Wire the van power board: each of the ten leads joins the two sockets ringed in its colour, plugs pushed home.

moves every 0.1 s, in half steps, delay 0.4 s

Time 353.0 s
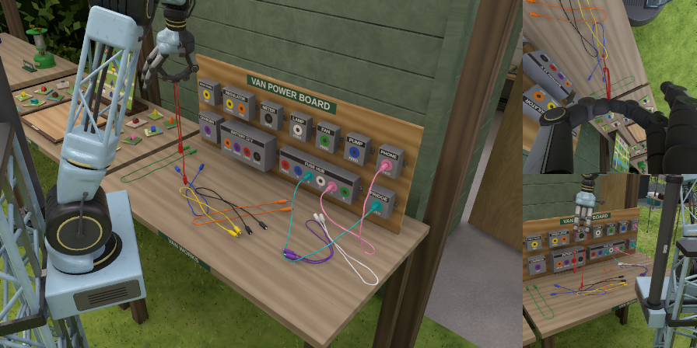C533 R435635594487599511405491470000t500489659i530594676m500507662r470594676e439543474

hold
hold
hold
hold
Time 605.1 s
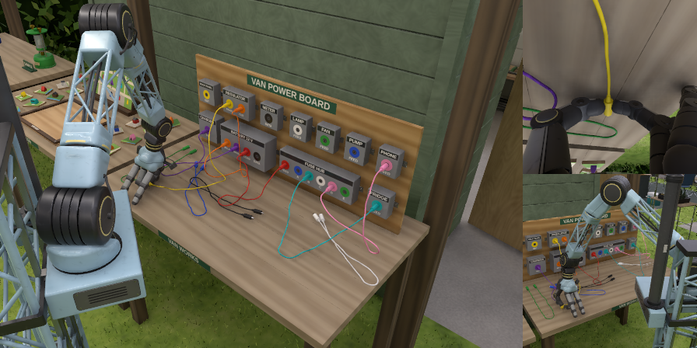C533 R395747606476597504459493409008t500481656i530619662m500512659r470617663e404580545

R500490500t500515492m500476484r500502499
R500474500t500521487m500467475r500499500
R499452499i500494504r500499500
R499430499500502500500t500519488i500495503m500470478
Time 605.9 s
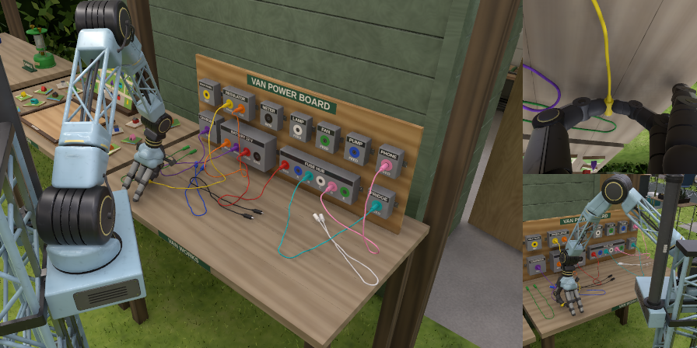C533 R395741606475597503459493409006t500482657i530609669m500512660r470604673e402577542

R528422545500570497500t500518489i500500499m500471480r500503498
R533430551500572497500t500520487i500499500m500469476
R537436556500572497500t500522485i500497501m500466473e458492484
R538442560500572497500i500496502
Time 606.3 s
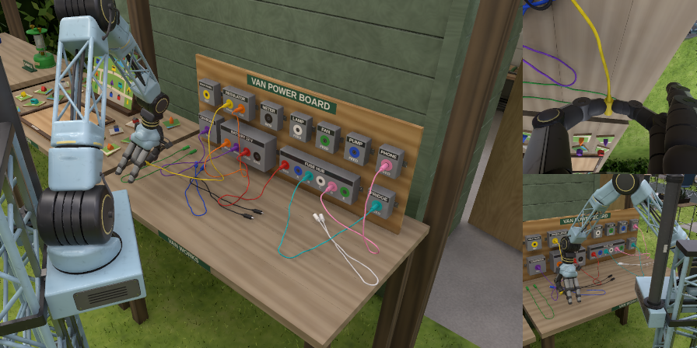C533 R396721608477597509443494418006t500482657i530601674m500512660r470604673e397564529

R540446561500572497500i500496502
R540446561499572496500i500497501
R542446561499572496500
R544448563499572496500
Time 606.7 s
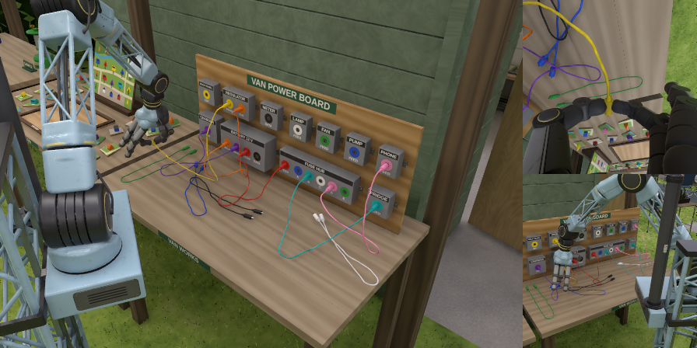C533 R403705618486597519410495457006t500483657i530599675m500512660r470605672e388560523

R545454564499572496500
R548460567497570497500
R555468572497560497500
R562476574499548499500e510568564
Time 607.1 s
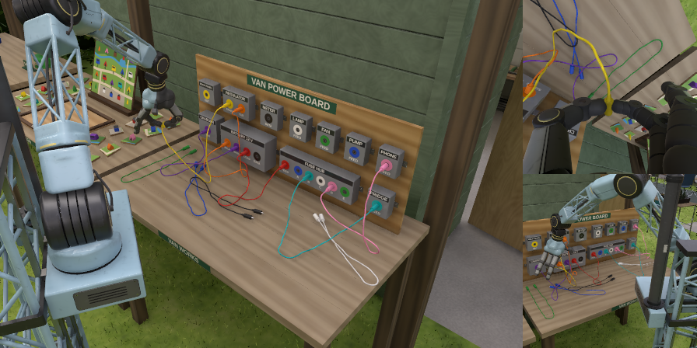C533 R413693631499598522400497509006t500483657i530594676m500512660r470605672e376564525

R560486569500530500500e533558560
R557492562501512499500e541548551
R546496550501502499500
R536498540
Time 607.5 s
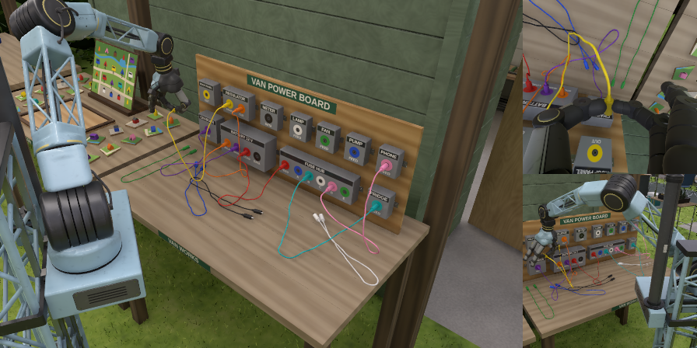C533 R423684646511598517417500556006t500483657i530594676m500512660r470605672e368577536

R528500531t500520486i500499500m500467475
R522500521t500518489i500496502m500471480r500501499
R511500512t500514491i500492503m500476484r500498501
Rt500511493m500481488
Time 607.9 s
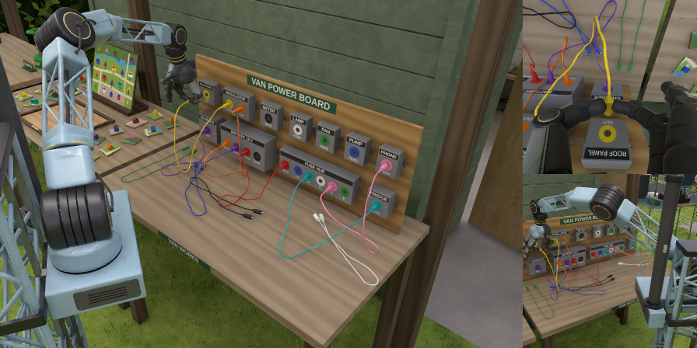C533 R435682659514598515426501567006t500483657i530594676m500512660r470605672e375588547

Rt500510494i500499501m500483490r500503498
Ri500504499r500506496
hold
R504498502i500504498r500507496
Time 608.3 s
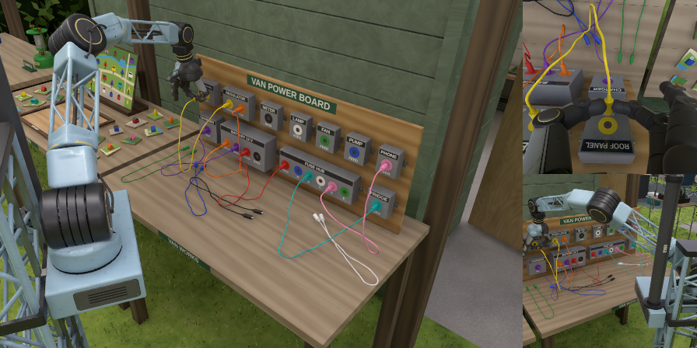C533 R439682664514598515426501567006t500483657i530591678m500512660r470602674e380592551

R505496506500502500500
R507494507
R507494507
R508496506
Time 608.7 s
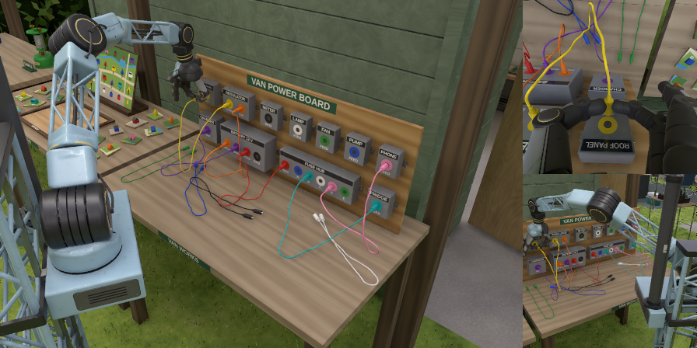C533 R439682664514598515425500567006t500482657i530591678m500512660r470600675e380592551

R510496508
R508496509501502501500
R507498507
R507500507
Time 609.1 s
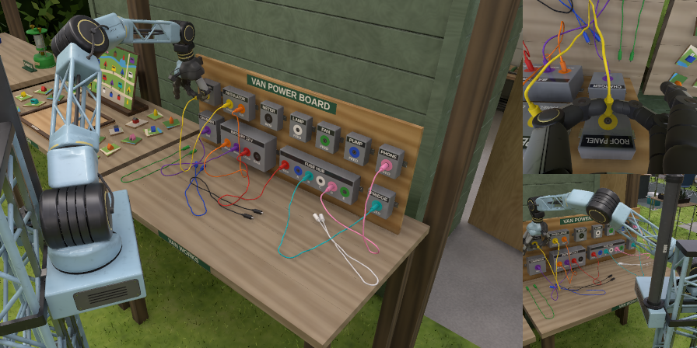C533 R440681666514598515426500567006t500482657i530594677m500512660r470606672e381593552

R505502509
R507504507
R508504506
R508502506
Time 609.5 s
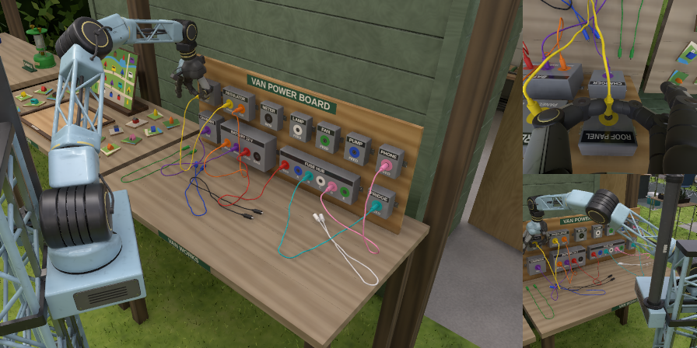C533 R442681667514598515427500568006t500482657i530594677m500512660r470606672e383595553

R507500507
R508498509501500499500t500513493i500501500m500479487r500502499
R511498512t500515491m500476484
R512498510t500517489m500473481
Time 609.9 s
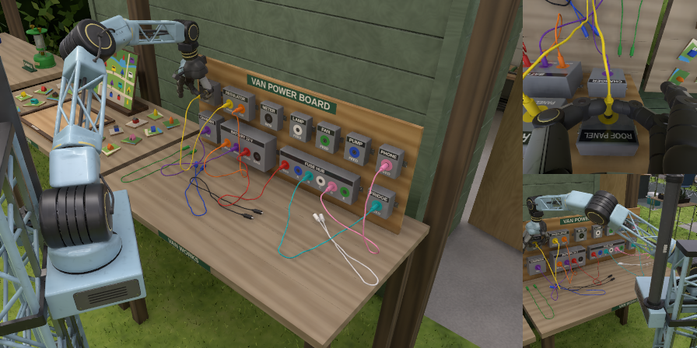C533 R444682669514598516427500568006t500482657i530594677m500512660r470606672e385597555

R514498512t500519487m500470478
R516498515t500521486m500467474
R515498516t500522485m500466472
R500500500500500500500m500466473
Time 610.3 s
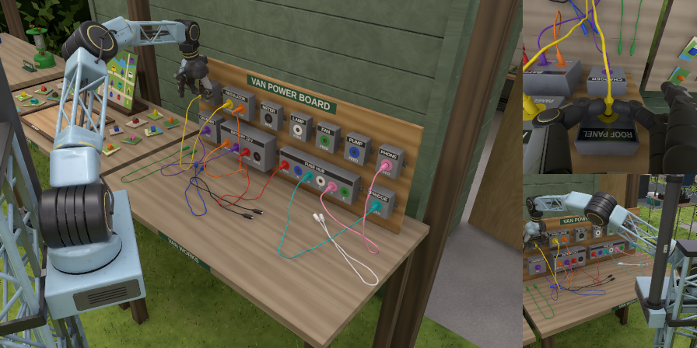C533 R444682670514598516427500568006t500482658i530595676m500512660r470607671e386598556

R501498499
hold
hold
hold
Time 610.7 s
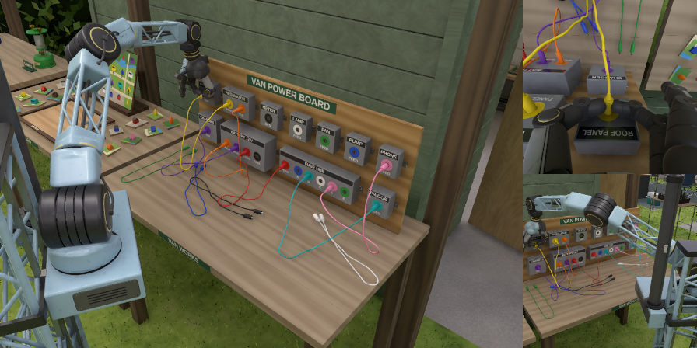C533 R445682671514598516427500568006t500482658i530595676m500512660r470608670e387600557

hold
hold
R503496500
R503496500501500499500
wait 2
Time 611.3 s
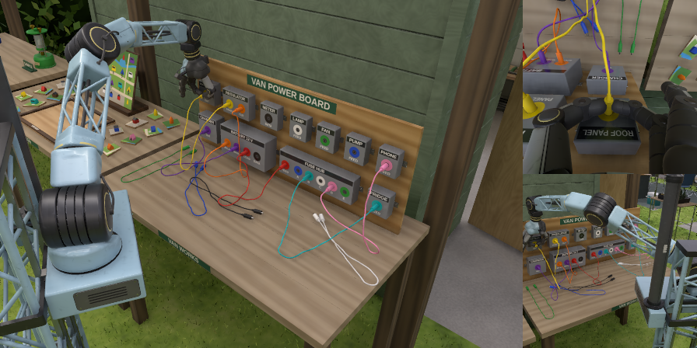C533 R445682671514598515427500568006t500483658i530595677m500512660r470608670e387599556

Rt500517489m500472480
Rt500506497m500489495
R504496502t500499500m500499500
Rm500501500
Rt500499500
R499502496t500499500m500501500
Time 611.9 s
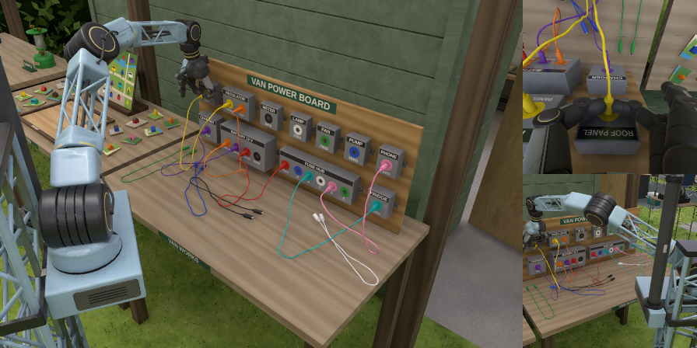C533 R445682671514598516427500568006t500483658i530595677m500512660r470608670e386599556

R484500479t500496500m500503500
R466500460t500494500i500510495m500506499r500505496
R444494435t500496500i500517491m500506499r500509494
R429488419t500499500i500521487m500502499r500509493
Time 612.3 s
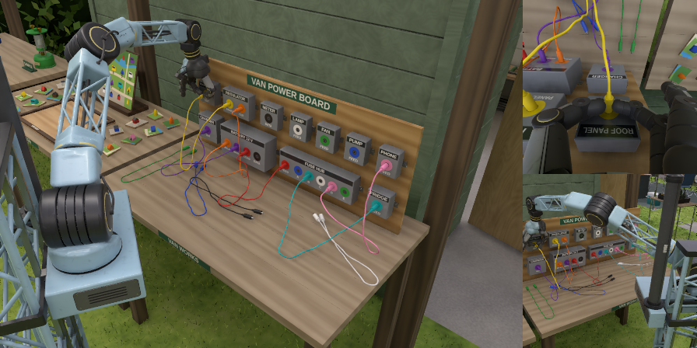C533 R446681671515598516427500568009t500481658i530595677m500513661r470608670e387599556

R423466413t500498500i500519487m500503500r500512491
R429446413t500496500m500504500r500509492e444422418
R441440408497502500500t500497500i500509493r500507494
R461450400499508501500
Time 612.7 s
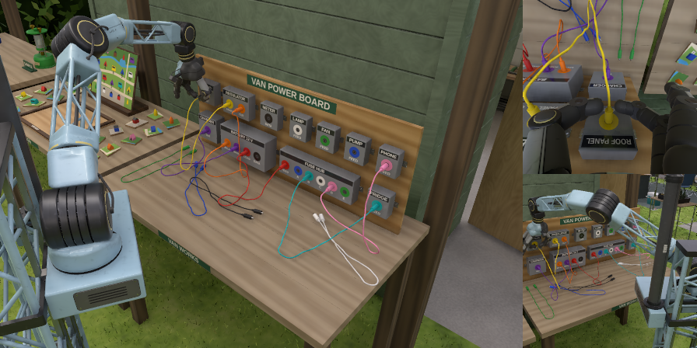C533 R439682664514598516427499568018t500477658i530603673m500518660r470611668e378592551

R502486401500516500500
R547522403500526500500i500502498r500501499
R575546410501536499500e500482479
R580552416501542499500i500503498e509486489
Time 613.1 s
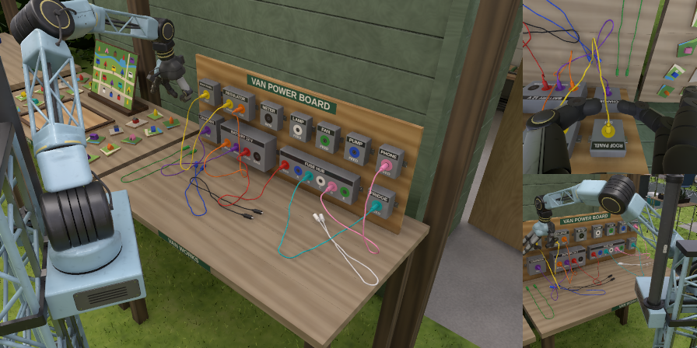C533 R424673645515597517427499568024t500475658i530622660m500522660r470622659e365575533

R578552416503544497500i500503497e506494497
R580554416503544497500i500502498
R579554417504544496500
R579554417504546496500
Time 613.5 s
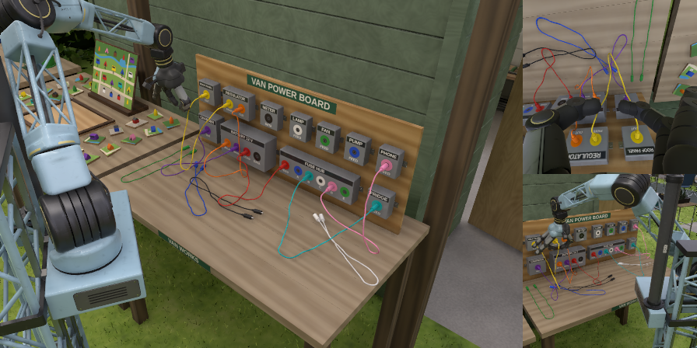C533 R431675625517597516440498580026t500474657i530622659m500523660r470624657e362566522

R582554417503546494500e502522526
R582554417502544496500
R582554417502544496500
R579552417503544494500
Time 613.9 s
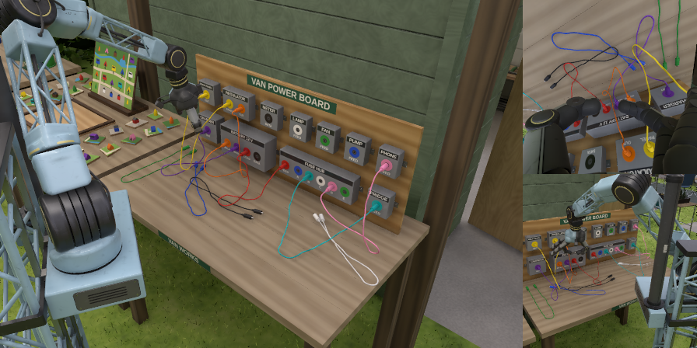C533 R448686607523596513468495595026t500474658i530625657m500523660r470625657e363566523

R579554417502544493500e516536545
R580554416502544493500
R579558417500542494500
R574564424502538496500
